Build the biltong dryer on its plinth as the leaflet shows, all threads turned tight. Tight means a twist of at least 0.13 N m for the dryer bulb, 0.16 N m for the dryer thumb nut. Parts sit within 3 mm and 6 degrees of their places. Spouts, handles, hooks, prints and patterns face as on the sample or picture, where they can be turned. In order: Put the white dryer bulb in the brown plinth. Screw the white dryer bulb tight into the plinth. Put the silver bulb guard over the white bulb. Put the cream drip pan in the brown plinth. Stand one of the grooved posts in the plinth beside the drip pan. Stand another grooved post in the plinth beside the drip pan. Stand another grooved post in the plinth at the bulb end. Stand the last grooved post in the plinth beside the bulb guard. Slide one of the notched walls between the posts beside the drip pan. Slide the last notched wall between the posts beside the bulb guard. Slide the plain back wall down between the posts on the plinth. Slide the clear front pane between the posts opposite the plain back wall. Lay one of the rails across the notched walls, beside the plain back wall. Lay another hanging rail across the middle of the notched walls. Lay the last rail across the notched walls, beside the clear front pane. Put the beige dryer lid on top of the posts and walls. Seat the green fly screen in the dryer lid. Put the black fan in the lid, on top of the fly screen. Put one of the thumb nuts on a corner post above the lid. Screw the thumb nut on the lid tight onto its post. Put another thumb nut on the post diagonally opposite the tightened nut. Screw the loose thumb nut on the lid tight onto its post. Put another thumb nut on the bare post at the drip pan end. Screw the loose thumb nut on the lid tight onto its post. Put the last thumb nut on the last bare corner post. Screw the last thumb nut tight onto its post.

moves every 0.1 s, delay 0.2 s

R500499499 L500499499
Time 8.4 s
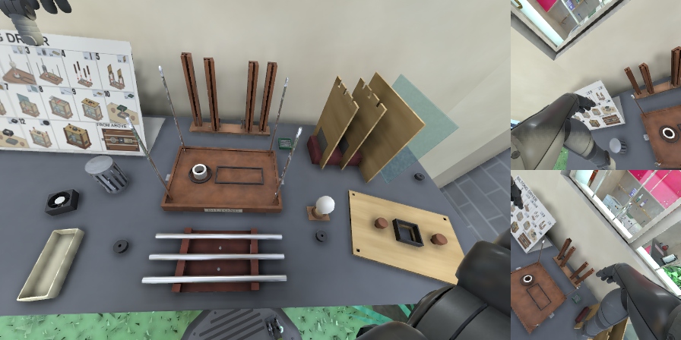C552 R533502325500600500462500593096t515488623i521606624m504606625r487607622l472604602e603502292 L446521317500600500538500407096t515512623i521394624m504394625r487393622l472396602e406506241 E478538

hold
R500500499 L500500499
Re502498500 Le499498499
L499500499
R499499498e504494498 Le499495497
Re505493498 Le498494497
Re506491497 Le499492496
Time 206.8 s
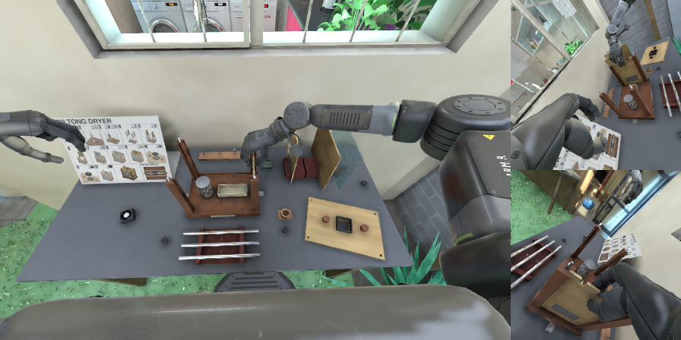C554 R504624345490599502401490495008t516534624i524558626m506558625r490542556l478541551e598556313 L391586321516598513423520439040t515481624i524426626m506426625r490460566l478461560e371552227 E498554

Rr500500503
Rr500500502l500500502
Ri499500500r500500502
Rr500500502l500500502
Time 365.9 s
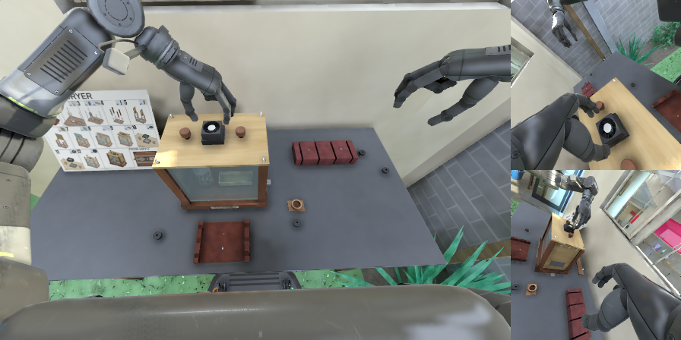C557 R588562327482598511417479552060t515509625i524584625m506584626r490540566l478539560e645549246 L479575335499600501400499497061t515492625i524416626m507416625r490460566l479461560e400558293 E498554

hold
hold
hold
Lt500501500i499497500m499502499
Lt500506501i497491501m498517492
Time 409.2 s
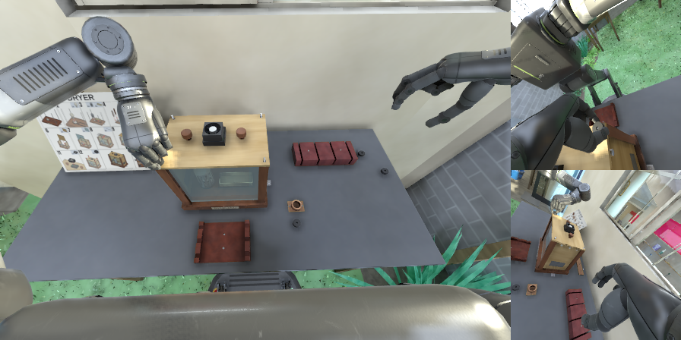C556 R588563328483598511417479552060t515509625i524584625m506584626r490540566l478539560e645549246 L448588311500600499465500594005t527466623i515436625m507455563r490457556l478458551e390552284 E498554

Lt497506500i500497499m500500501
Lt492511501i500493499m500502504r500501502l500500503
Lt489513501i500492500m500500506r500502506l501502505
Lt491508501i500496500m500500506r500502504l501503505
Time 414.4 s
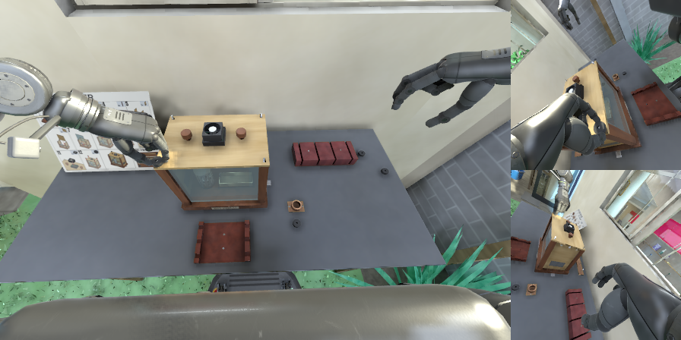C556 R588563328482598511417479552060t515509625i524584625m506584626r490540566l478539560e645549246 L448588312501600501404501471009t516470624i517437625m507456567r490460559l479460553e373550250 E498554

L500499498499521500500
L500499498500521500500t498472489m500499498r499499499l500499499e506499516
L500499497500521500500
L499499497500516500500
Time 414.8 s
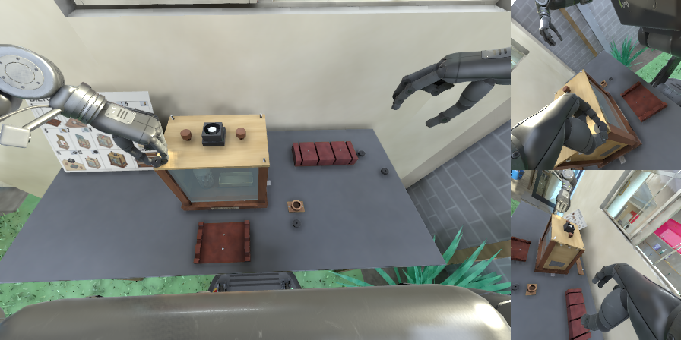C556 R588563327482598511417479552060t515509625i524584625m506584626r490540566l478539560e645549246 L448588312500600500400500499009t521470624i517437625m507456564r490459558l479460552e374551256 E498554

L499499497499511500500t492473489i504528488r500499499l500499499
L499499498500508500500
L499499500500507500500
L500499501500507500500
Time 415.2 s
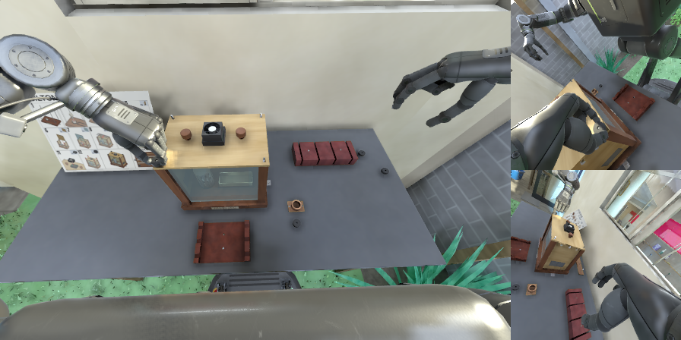C556 R588563327482598511417479552060t515509625i524584625m506584626r490540566l478539560e645549246 L448587311500600500402500519008t521470624i517438625m507455563r490458556l478458551e376551261 E498554

L500499502500508500500
L500499502500513500500
L500499501500518501500t492474490r500499500
L500499502500521501500e509498517
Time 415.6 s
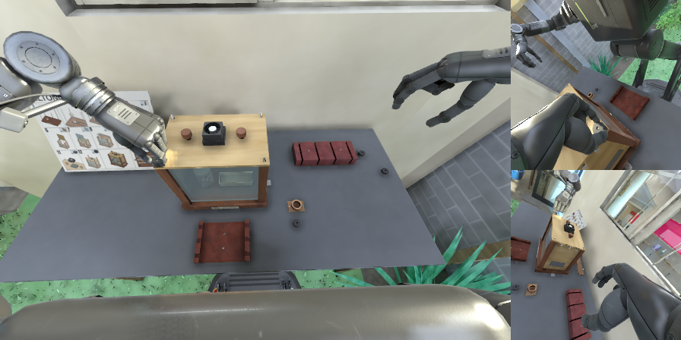C556 R588563328483598511417479552060t515509625i524584625m506584626r490540566l478539560e645549246 L448588311501600500405501530008t521469624i516438625m507455563r490458556l478458551e377551264 E498554

L500499502500520500500
L500499502501515500500t489476490i505529487
L500499502501511500500
L500499502500509500500t486476490
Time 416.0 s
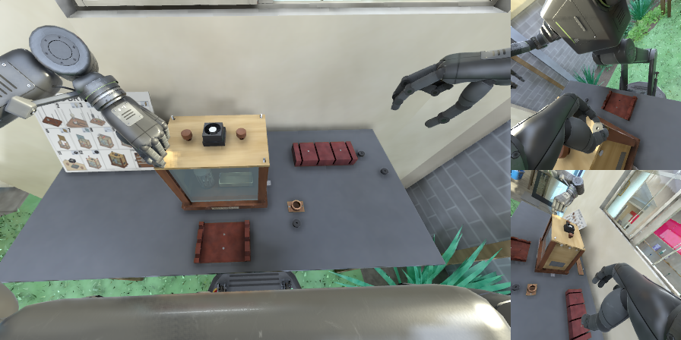C556 R588564328482598511417479552060t515509625i524584625m506584626r490540566l478539560e645549246 L448588311500600500417500555006t524467624i515437625m507455563r490457556l478458551e380552270 E498554

L500499502500508500500
L501499504501507500500t485477490
L502499505501508500500t497475490i505526489
L503499506501513500500
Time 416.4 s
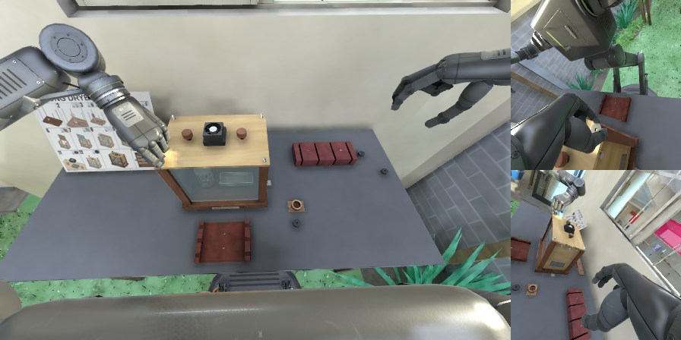C556 R588563328483598511417479551060t515509625i524584625m506584626r490540566l478539560e645549247 L448588311500600500424500565004t521466623i516440625m507455563r490457556l478458551e382552274 E498554

L504499506500517500500
L503499505500520500500
L502499504501520500500e512496515
L502499504501520500500
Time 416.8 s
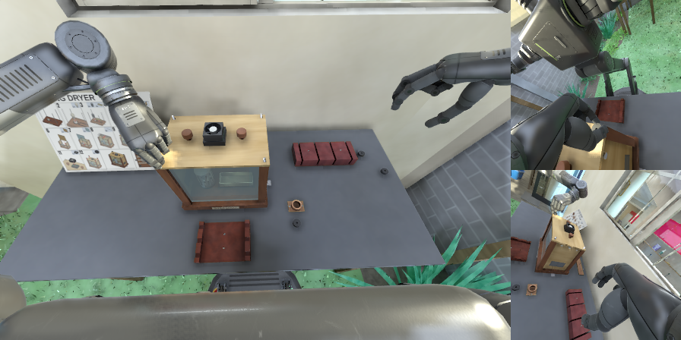C556 R588563328483598511417479552060t515509625i524584625m506584626r490540566l478539560e645549247 L448588311500600499439501579000t526462622i516440625m507455563r490457556l478458551e385552278 E498554

L501499505501519500500t491487494
L501499505501512500500
hold
hold
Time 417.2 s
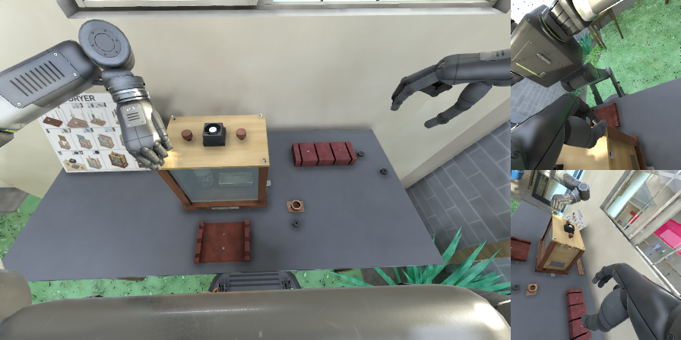C556 R588564328482598511417479552060t515509625i524584625m506584626r490540566l478539560e645549247 L448589311501600500464501593000t530454619i516441625m507455563r490457556l478458551e389552283 E498554

L500500502500500500500
hold
hold
Lt489491496i505526488
Lt492491497i505525488
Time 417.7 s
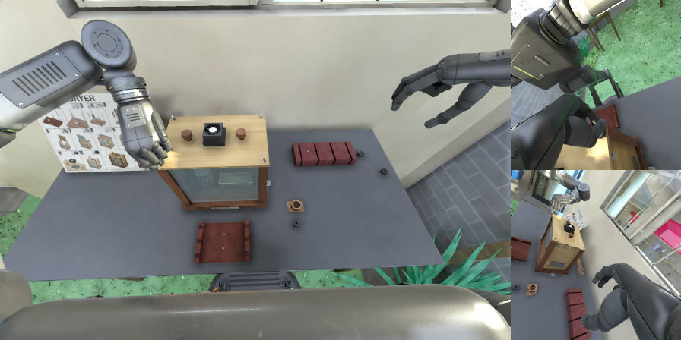C556 R588564328482598511417479552060t515509625i524584625m506584626r490540566l478539560e645549247 L448589310501600499465501594000t530450618i516442625m507455563r490457556l478458551e389552284 E498554

Lt492497500i504519492m500500502r500501501l500501501
Lt490513505i501502498m500501505r500501502l501503503
Lt489527507i498488501m500500507r500503506l501502507
Lt489531507i496484501m500502508r500502508l501502507
Lt486536507i496484501m499501507
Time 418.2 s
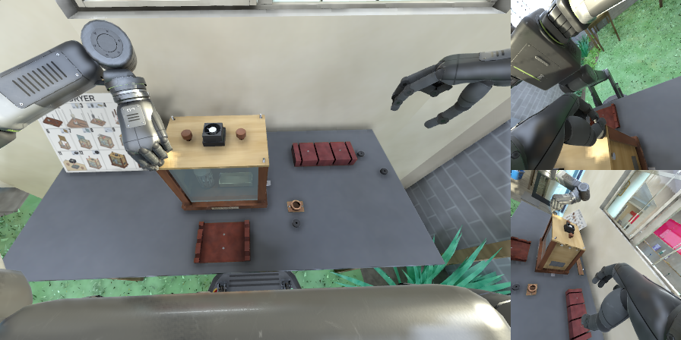C556 R588564328482598511417479552060t515509625i524584625m506584626r490540566l478539560e645549247 L448588310500600499465501594000t529449618i520443625m507455565r490458557l478459552e389552284 E498554

Lt484536505i498493500m499501504r500500504
L502502504t483532502i499499500l500500501
Lt494505500
Lt501492500
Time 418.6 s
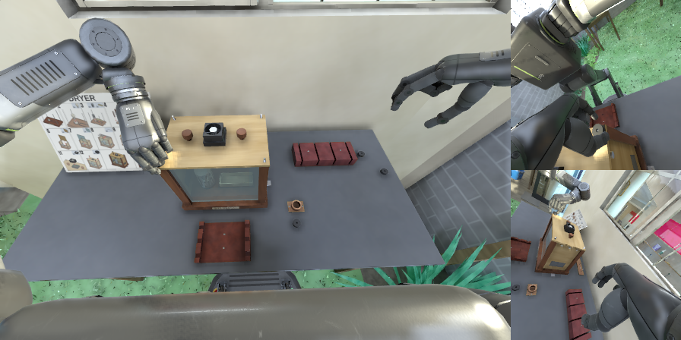C556 R588564328483598511417479552060t515509625i524584625m506584626r490540566l478539560e645549246 L448588311501600500465500594024t518480625i515426626m506457574r490460565l479461559e390552284 E498554

Lt503488500
Lt503492500i500501500m500499501
L499500500500499500500
L500499501500492500500t501498500
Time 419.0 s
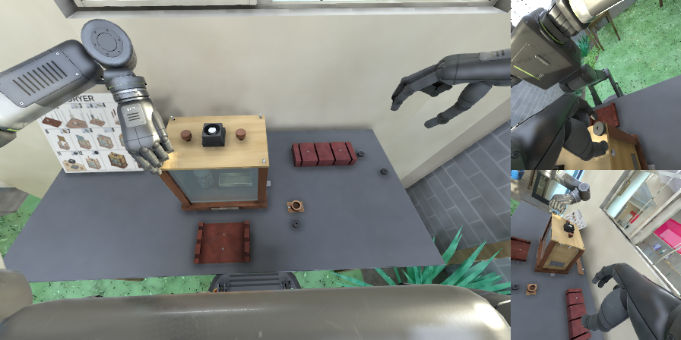C556 R588564328482598511417479552060t515509625i524584625m506584626r490540566l478539560e645549246 L448589311500600500465500594026t513483625i515427626m506457574r490460566l479461559e389552283 E498554

L500498502501482500500
L499498501501476500500
L499499500500475500500
L499499499500475500500
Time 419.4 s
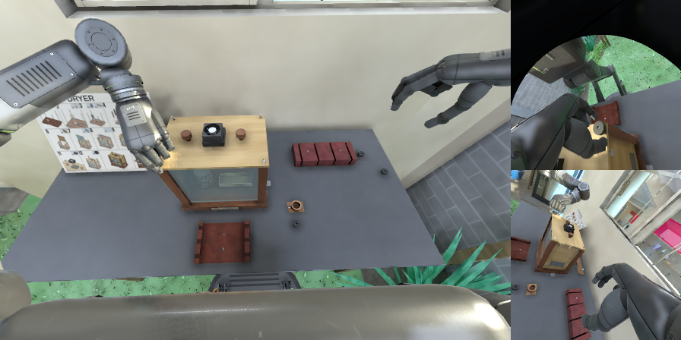C556 R588564328482598511417479552060t515509625i524584625m506584626r490540566l478539560e645549246 L448588311500600500453500588022t515479624i515427626m506456574r490460566l479461559e388552281 E498554

L499499499500475500500e486497480
L500500500500475499500
L500500500500475499500
L499500500500475500500
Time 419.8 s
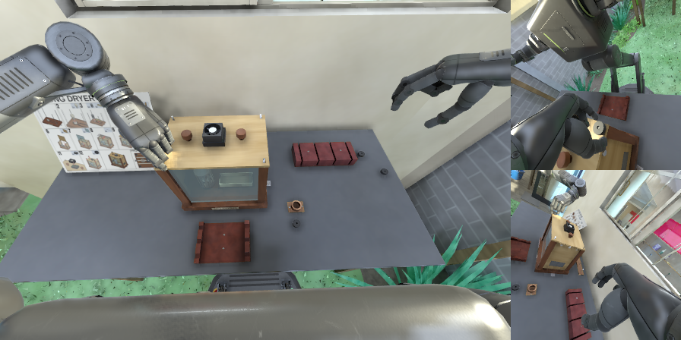C556 R588564328482598511417479552060t515509625i524584625m506584626r490540566l478539560e645549246 L448588311499600500423499564022t515479624i515427626m506456574r490460566l479461559e382552274 E498554

L499499500500475500500
L499499499500475499500
L499499499500475499500
L500499500501475500500
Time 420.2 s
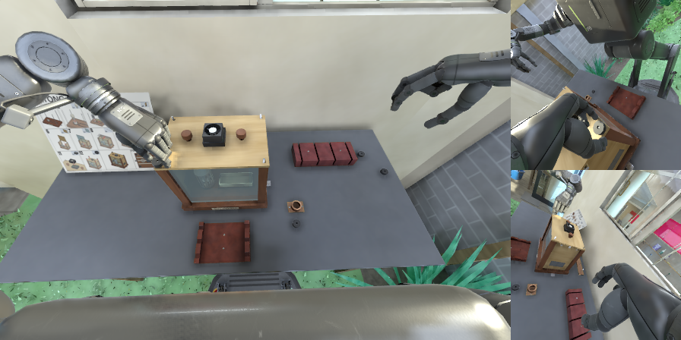C556 R588564328482598511417479552060t515509625i524584625m506584626r490540566l478539560e645549246 L448588312500600500405500531022t515479624i515427626m506456574r490460566l479461559e378552265 E498554

L500499500501475500500
L499499500500475500500
L499500500500476500500
L500500500500484500500
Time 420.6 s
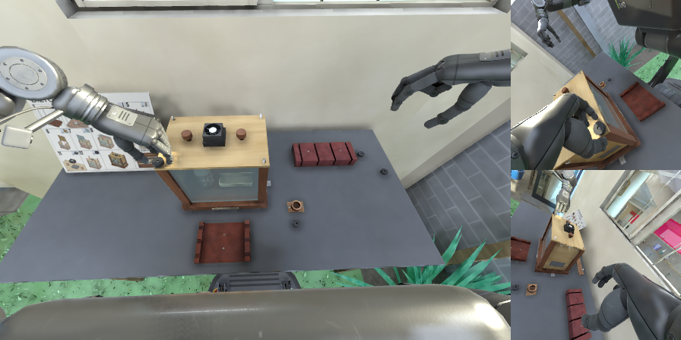C556 R588564328482598511417479552060t515509625i524584625m506584626r490540566l478539560e645549246 L448588312500600501400500493022t515479624i515427626m506456574r490460566l479461559e374552256 E498554

L500499500500493499500
hold
Lt500499500i500502500
Lt500497499i500505499m500500499
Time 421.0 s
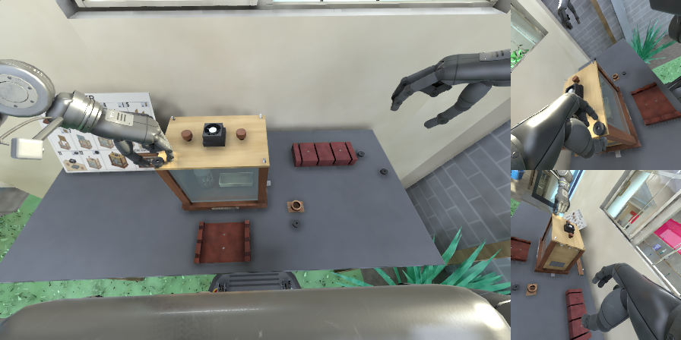C556 R588564328482598511417479552060t515509625i524584625m506584626r490540566l478539560e645549246 L448588312500600501405500468022t515479624i515427626m506456574r490460566l479461559e373551251 E498554

Lt500499500i500502500m501500500
Lt500499500m501500500
Lm500500501
hold
hold
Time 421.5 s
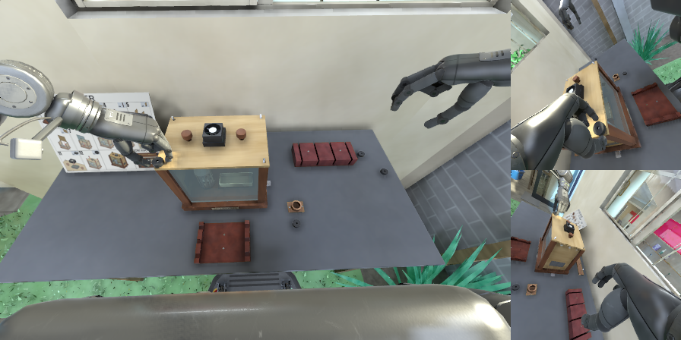C556 R588564328482598511417479552060t515509625i524584625m506584626r490540566l478539560e645549246 L448588312501600500405501468019t515477624i515429626m506457575r490460566l479461559e372551250 E498554

L499500500500500501500
Lt500498500i500504500
L499500500t500495500i500506500
Li500506500
Lt500496500i500507500
Lt500496500i500504500
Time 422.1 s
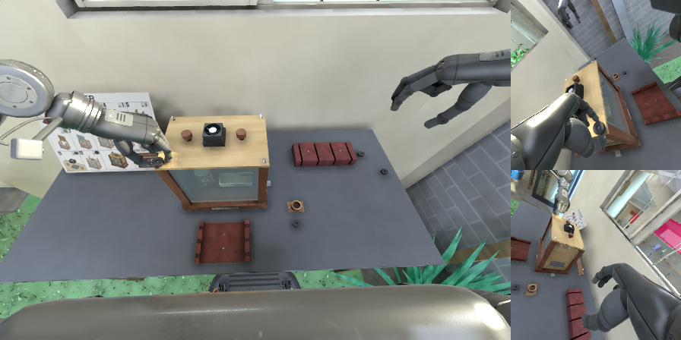C556 R588564328482598511417479552060t515509625i524584625m506584626r490540566l478539560e645549246 L448588312500600501405500468016t515475624i515432626m506457575r490460566l479461559e373551251 E498554

Lt500496500i500501499
Lt500499500i501505499
Lt501490497i503515496m500500498r500500499l500499499
Lt502480493i504525491m500500497r500500497l501500498
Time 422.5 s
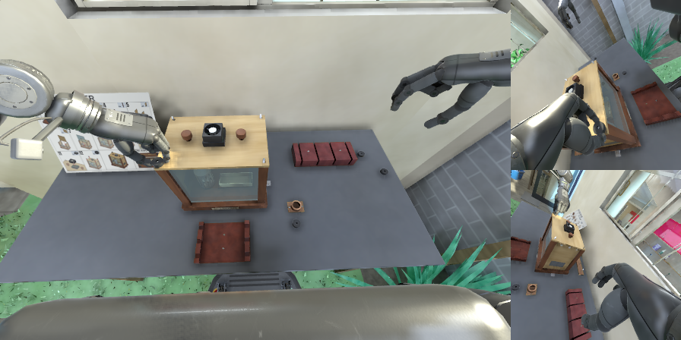C556 R588564328482598511417479552060t515509625i524584625m506584626r490540566l478539560e645549246 L448588312500600500405500468011t515471625i515435626m506456575r490460566l479461559e372551251 E498554

Lt502473490i505531487m500500497l501500497
Lt502474490m500500497r500500497l501499497
Lt503473490m500500497r500500497l501500497
Lm500500497r500500497l500500498
Lm500500497r500500497l500500498
hold
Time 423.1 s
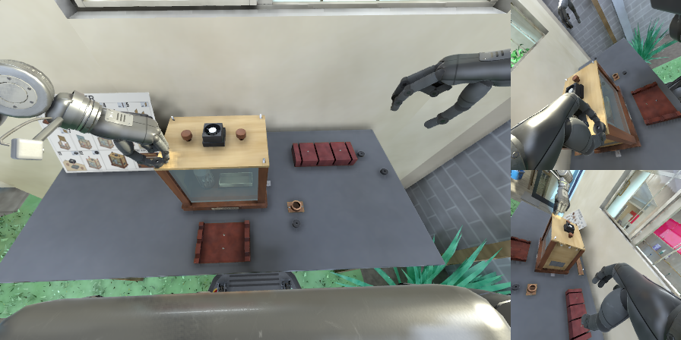C556 R588564328482598511417479552060t515509625i524584625m506584626r490540566l478539560e645549246 L448588312500600501405500468008t516470624i516437626m506456570r490460562l479460555e372551250 E498554

L499500499500502500500m500500497r500499497l500499498
L499500500499509500500e502498507
L499500500499516500500m500500497l500499498
L499500499500520500500m500500497r499499499
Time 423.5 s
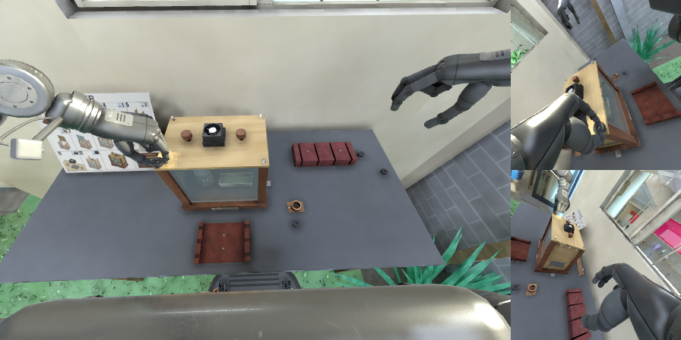C556 R588564328482598511417479552060t515509625i524584625m506584626r490540566l478539560e645549246 L448588312500600500404500471008t516470624i516437626m507456567r491460558l479460553e372551250 E498554

L500500499500521500500
L499500498500521500500t498474490m500499498r499499499l500499499
L499500498500521500500
L500500498499522500500
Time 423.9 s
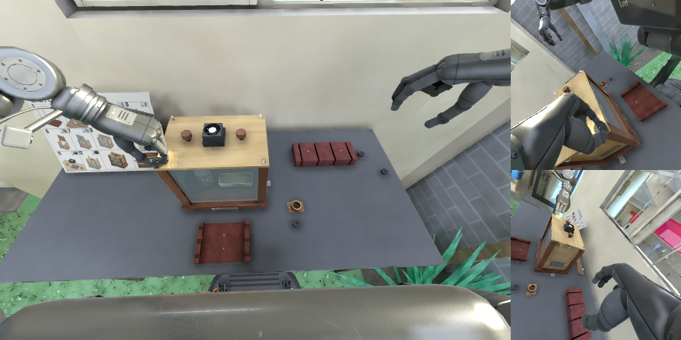C556 R588564328482598511417479552060t515509625i524584625m506584626r490540566l478539560e645549246 L448588312500600500400500499008t521470624i515437626m507456563r490459557l478459551e374551256 E498554

L499500497499521500500t493475490i506531487r500498499e507498516
L499500497500516500500t490475490
L499499500501510500500
L499499501500508500500
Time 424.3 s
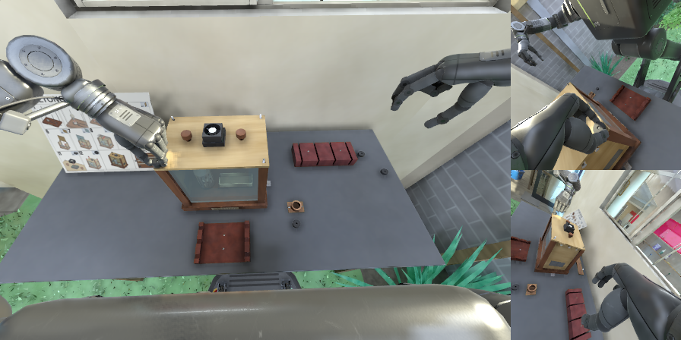C556 R588564328482598511417479552060t515509625i524584625m506584626r490540566l478539560e645549246 L448588311500600500404501528007t523469624i515438626m507455562r490457556l478458551e377552263 E498554

L499500501500507501500
L500500502500507501500
L500499502500508500500t491476490i506530486
L499499502500513500500
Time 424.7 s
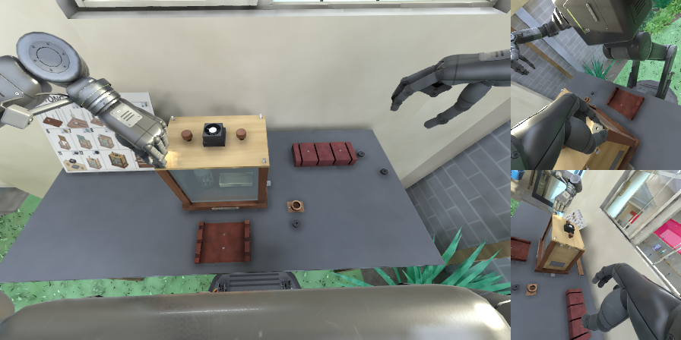C556 R588564328482598511417479552060t515509625i524584625m506584626r490540566l478539560e645549246 L448589311500600500408500539007t522468624i515438626m507455562r490457556l478458551e378552266 E498554

L500499502500517500500t489476490
L500499502501515500500
L500499502501510500500
L500499503501508500500t487477490i506530486
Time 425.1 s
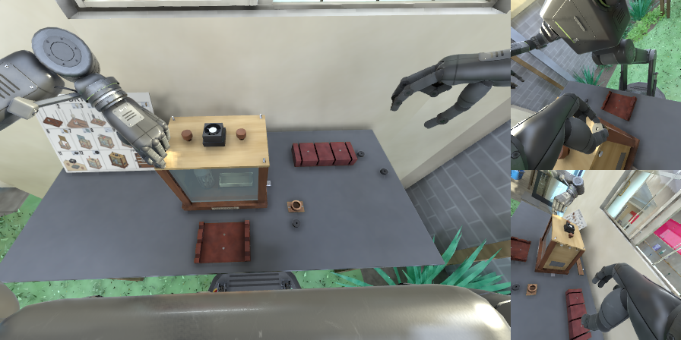C556 R588564328482598511417479552060t515509625i524584625m506584626r490540566l478539560e645549246 L448589311500600499417500556006t524468623i515438626m507455562r490457556l478458551e381552271 E498554

L502499505501507500500
L503499506500507500500t498478491i505526488
L503499506500508500500
L503499506501513500500
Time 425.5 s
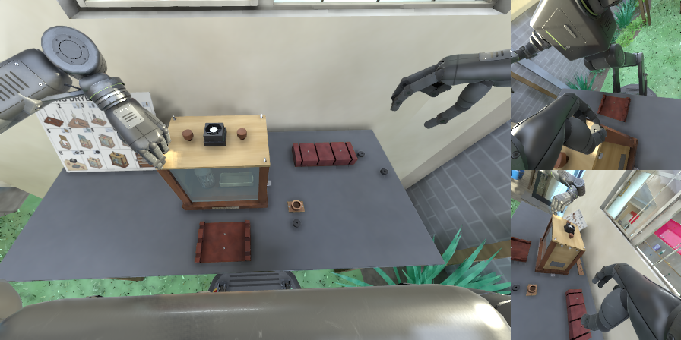C556 R588564328483598511417479551060t515509625i524584625m506584626r490540566l478539560e645549247 L448589311500600499424500565003t520466623i516441625m507455562r490457556l478458551e383553274 E498554

L502499505501517499500e510497514
L502498505501519499500
L502498505501520500500
L502499505501521500500
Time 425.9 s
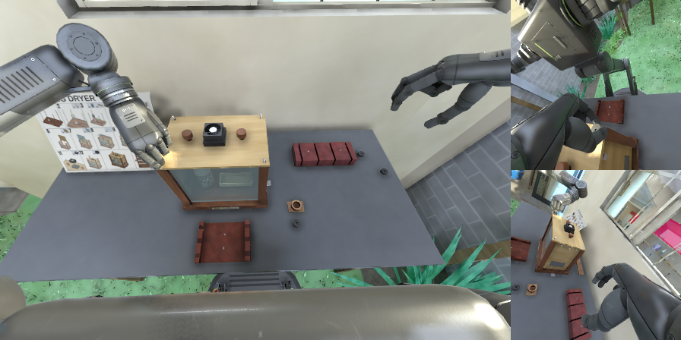C556 R588564328483598511417479552060t515509625i524584625m506584626r490540566l478539560e645549247 L448589311500600499439501579000t525463622i516441625m507455562r490457556l478458551e385552278 E498554

L502499504501519500500e511494513
L502499504501512500500e507492508
Lt490489495
hold
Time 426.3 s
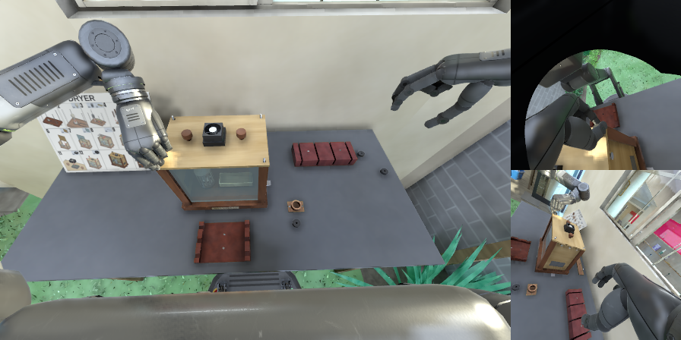C556 R588564328483598511417479552060t515509625i524584625m506584626r490540566l478539560e645549247 L448589311500600499464501593000t529456619i516442625m507455562r490457556l478458551e389552283 E498554

hold
L500500501500500500500
hold
Lt490488496i505526488
hold
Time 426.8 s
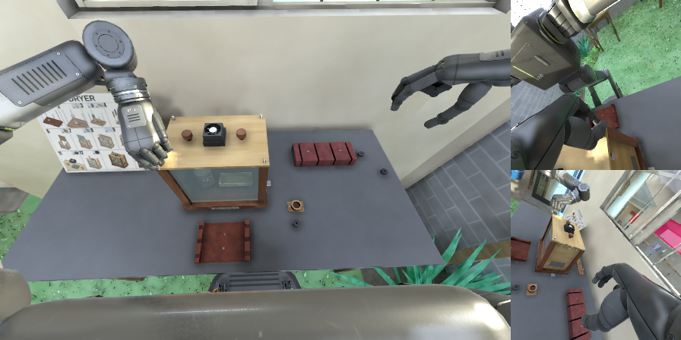C556 R588564328482598511417479552060t515509625i524584625m506584626r490540566l478539560e645549247 L448589310500600499465501594000t529455619i516443624m507455562r490457556l478458551e389551283 E498554

hold
Lt493494498i505523489
Lt492504502i502512495m500501503r500501502l501501502
Lt491520506i500493500m500501507r500502506l500501504
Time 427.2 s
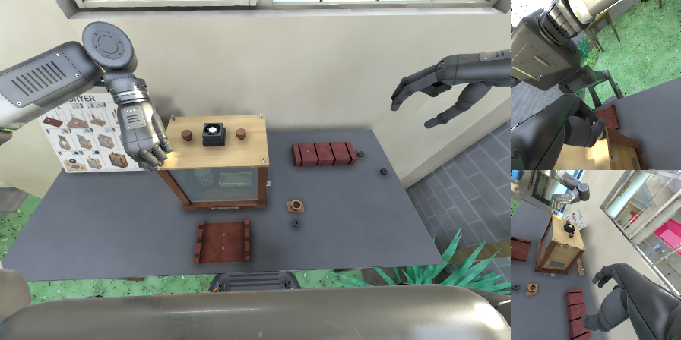C556 R588564328482598511417479552060t515509625i524584625m506584626r490540566l478539560e645549247 L448589310500600499466501594000t529450618i516445624m507455562r490457556l478458551e389551283 E498554

Lt490529507i499483501m500502509r500504508l501502508
Lt488532507i499482501m500500508r500502508l500501504
Lt486536506
Lt483535504i499496500m500500502r500500502l500500502
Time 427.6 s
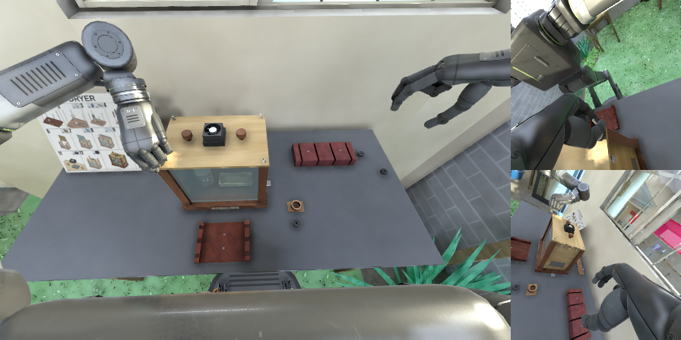C556 R588564328482598511417479551060t515509625i524584625m506584626r490540566l478539560e645549247 L447588310500600499466501594000t527454619i516435625m507457570r490460562l479460556e389551284 E498554

Lt482534502m499500502r500500501l501501503
Lt480536502i500501500
Lt477538501
L503502510501497499500t476538500
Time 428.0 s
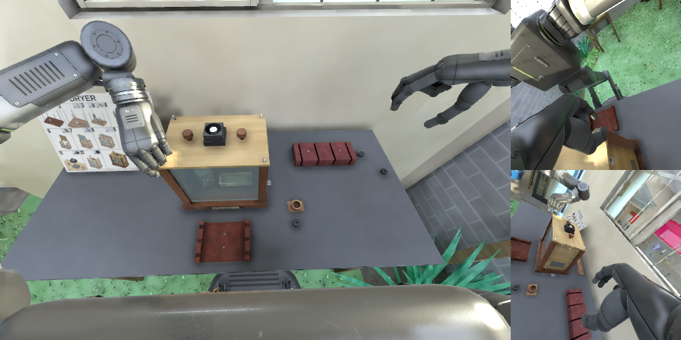C556 R588564328483598511417479551060t515509625i524584625m506584626r490540566l478539560e645549248 L447588309500600499465501594008t525465621i515427625m506457574r490460566l479461559e389551284 E498554

L504502512502487499500t475539499
L504502513502479500500
L501500504500476500500t501496501
L499498498500475500500t512480503
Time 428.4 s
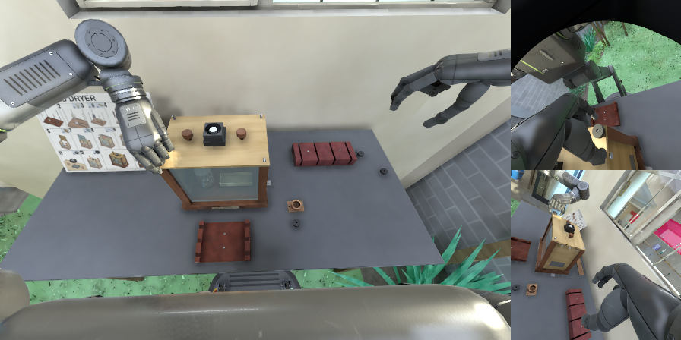C556 R588564328483598511417479552060t515509625i524584625m506584626r490540566l478539560e645549247 L448589311500600500453500588042t503499622i515427625m506457574r490460566l479461560e388551282 E498554

L498498497500475500500t514478503
L499499498501475499500t509486501e486497479
L499500500501475499500
L499499501500475500500t501497500
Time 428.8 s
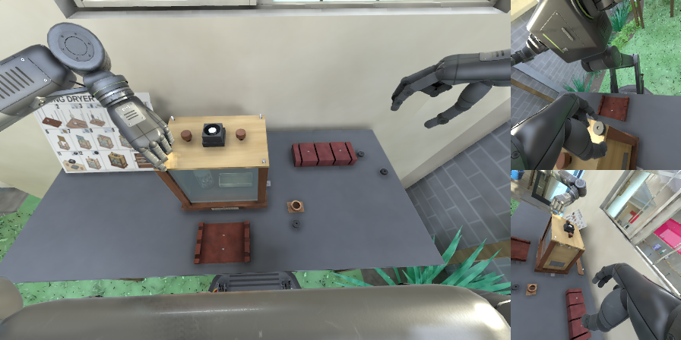C556 R588564328482598511417479552060t515509625i524584625m506584626r490540566l478539560e645549246 L448588311500600500424500565026t513483624i515427625m506457574r490460566l479461560e383551275 E498554

L500500500500475500500
L500500500500475500500
L499499500500475499500
L499499500500475499500
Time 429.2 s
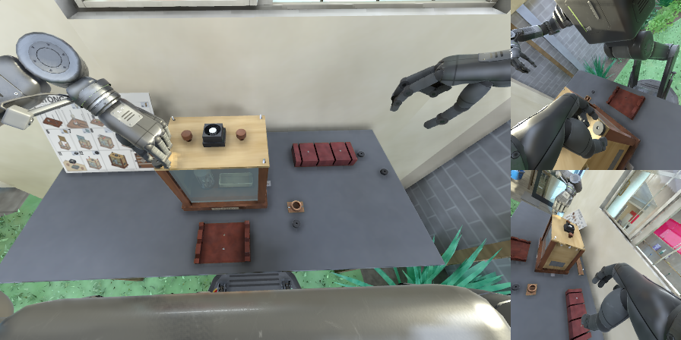C556 R588564328482598511417479552060t515509625i524584625m506584626r490540566l478539560e645549246 L448589311499600500405499531022t515479624i515427625m506457574r490460566l479461560e378551266 E498554

L499499499500475500500
L499499500500475500500
L499499500501475500500
L500500500501479500500
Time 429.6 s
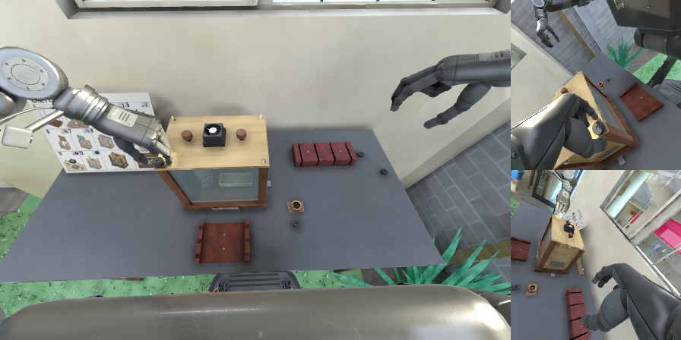C556 R588564328482598511417479552060t515509625i524584625m506584626r490540566l478539560e645549246 L448589311500600499400500493022t515479624i515427625m506457574r490460566l479461560e374551257 E498554

L500499500500488500500
hold
hold
Lt500499500
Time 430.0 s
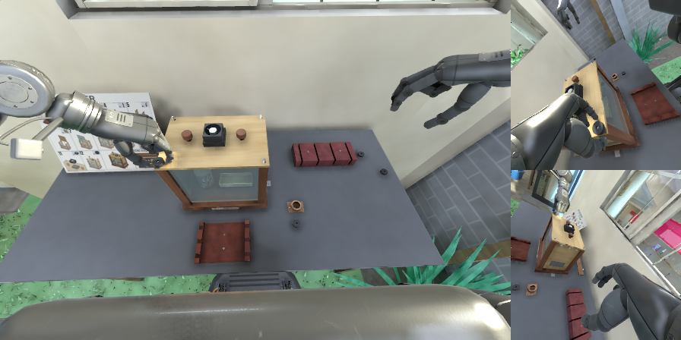C556 R588564328482598511417479552060t515509625i524584625m506584626r490540566l478539560e645549246 L448588311500600500405500469022t515479624i515427625m506457574r490460566l479461560e373551251 E498554

Lt500494499i500506499m500500499r500499499l500500499
Lt500499500i500501500m501500500r500499500l500499500
Lt501493499i501507499m500500499r500500499l500500499
Lt500502500i500499500m500500501r500500501l500500501
hold
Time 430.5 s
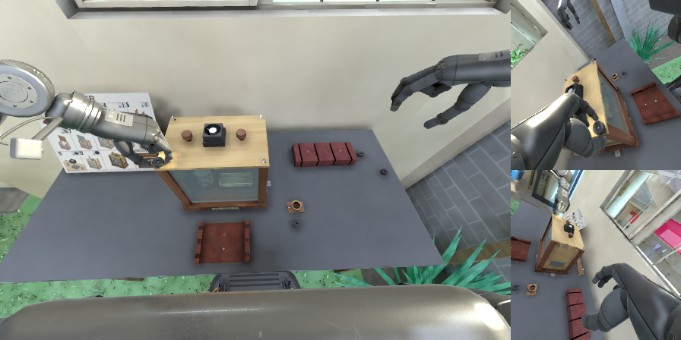C556 R588564328482598511417479552060t515509625i524584625m506584626r490540566l478539560e645549246 L448588311500600500405500469015t515474624i516432625m506457574r490460566l479461559e372551251 E498554

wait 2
Lt500498500i499501500
Lt500496500i499503500
L500500501
Lt500497500i500504500
Lt500497500i500504500
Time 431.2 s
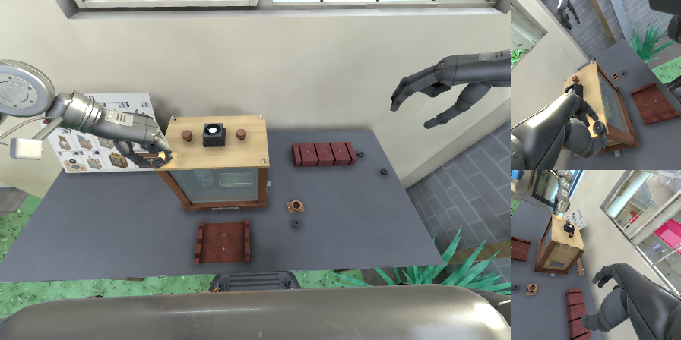C556 R588564328482598511417479552060t515509625i524584625m506584626r490540566l478539560e645549246 L448589311500600500405500469017t515475624i515430625m506457575r490460567l478461560e373551251 E498554

L499500500t500497500i500504500
Lt500497500i500504500
Lt500501500i500501500r500500499
Lt501491498i502511497m500500498r500500498l500500498
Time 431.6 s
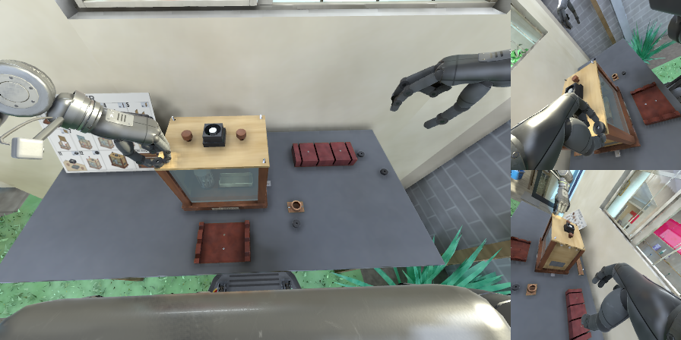C556 R588564328482598511417479552060t515509625i524584625m506584626r490540566l478539560e645549246 L448589312500600500405500469011t515472624i515434625m506457575r490460567l478461560e373551251 E498554

Lt502480494i504520493m500500497r500500497l501500497
Lt503473490i505526489m500500497r500500497
Lm500500497r500500497l501499497
Lt502474490i501527489m500500497r500500497
Lm500500497r500500497l501500498
Lt504475490i495523490m500500497r500500497l500500498
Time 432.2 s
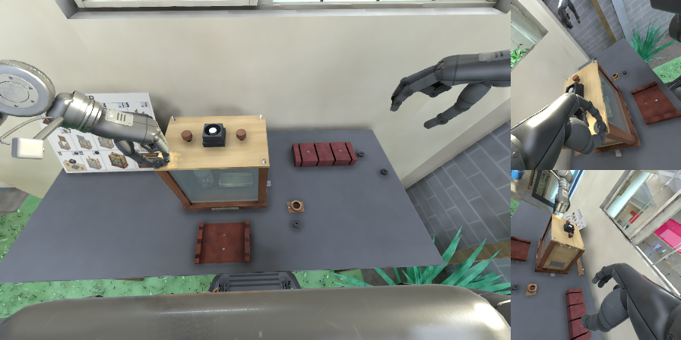C556 R588564328482598511417479552060t515509625i524584625m506584626r490540566l478539560e645549246 L448589312500600500405500469006t516469624i526439625m506457571r490460563l479461557e373551250 E498554

L499500502500500500500t509474490i502524490m500500497l500500498
Lt511474490i503523491m500500497r500499497l500500498
hold
Lm500500497r500499498l500499498
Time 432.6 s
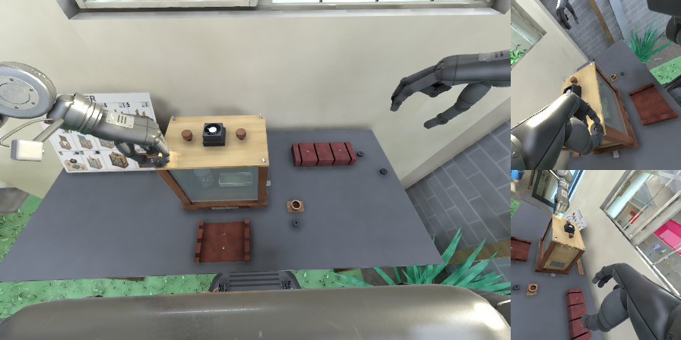C556 R588564328482598511417479551060t515509625i524584625m506584626r490540566l478539560e645549247 L448589311500600499405500470006t511469623i518439625m506457567r490460560l479460554e372551251 E498554

hold
hold
L499500502500500500500t511473490i504522491m500499499r499499499l500499499
hold
